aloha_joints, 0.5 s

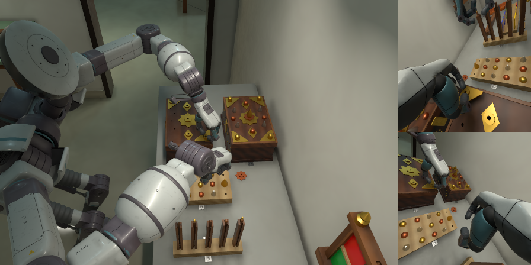R joints 157 63 -112 116 -83 54 -166, 699 -215 241, 0 0 -100, 78 63 0, 13, tips 24 34 133, 26 82 135, 9 54 93. L joints 122 47 -81 117 75 -64 28, 698 41 155, 0 0 -100, -71 71 0, 7, tips 25 -38 134, 29 -73 136, 9 -56 78. Torso joints 290. Base. Camera 587 -807 1130, 6 66 -74, 100 -6 2
[2.133, 0.819, -1.408, 2.045, 1.304, -1.118, 0.485, 0.06, 0.025, -0.038, 0.134, 0.029, -0.073, 0.136, 0.009, -0.056, 0.078, 2.744, 1.100, -1.954, 2.028, -1.453, 0.935, -2.893, 0.11, 0.024, 0.034, 0.133, 0.026, 0.082, 0.135, 0.009, 0.054, 0.093, 0.290, 0.000, 0.000, 0.000]

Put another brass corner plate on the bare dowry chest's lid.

[2.109, 0.821, -1.417, 2.054, 1.252, -1.113, 0.531, 0.00, 0.026, -0.051, 0.128, 0.030, -0.061, 0.130, 0.009, -0.056, 0.079, 2.744, 1.100, -1.954, 2.028, -1.453, 0.935, -2.893, 0.11, 0.025, 0.034, 0.133, 0.026, 0.082, 0.135, 0.009, 0.054, 0.093, 0.290, 0.000, 0.000, 0.000]
